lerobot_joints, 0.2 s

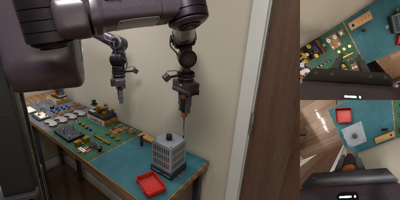R joints 96 5 -113 75 -70 11 -30, 512 8 294, 0 0 -100, -19 98 0, 29. L joints 94 84 -120 125 -68 -15 -57, 316 342 246, 0 0 -100, -9 -100 0, 44. Torso joints 945. Base. Camera 116 -721 647, 30 88 -36, 94 -33 -1
{"right_j1.pos": 96.1, "right_j2.pos": 4.7, "right_j3.pos": -112.6, "right_j4.pos": 75.0, "right_j5.pos": -69.8, "right_j6.pos": 11.2, "right_j7.pos": -30.0, "right_grip.pos": 26, "left_j1.pos": 93.6, "left_j2.pos": 84.0, "left_j3.pos": -119.7, "left_j4.pos": 125.0, "left_j5.pos": -67.8, "left_j6.pos": -14.7, "left_j7.pos": -57.0, "left_grip.pos": 40, "t1.pos": 944.5, "forward.pos": 0.0, "left.pos": 0.0, "turn_left.pos": 0.0}

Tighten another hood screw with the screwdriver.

{"right_j1.pos": 95.0, "right_j2.pos": 4.8, "right_j3.pos": -111.7, "right_j4.pos": 74.5, "right_j5.pos": -70.6, "right_j6.pos": 10.1, "right_j7.pos": -4.2, "right_grip.pos": 0, "left_j1.pos": 93.6, "left_j2.pos": 83.9, "left_j3.pos": -119.7, "left_j4.pos": 124.9, "left_j5.pos": -67.8, "left_j6.pos": -14.7, "left_j7.pos": -57.0, "left_grip.pos": 40, "t1.pos": 945.0, "forward.pos": 0.0, "left.pos": 0.0, "turn_left.pos": 0.0}
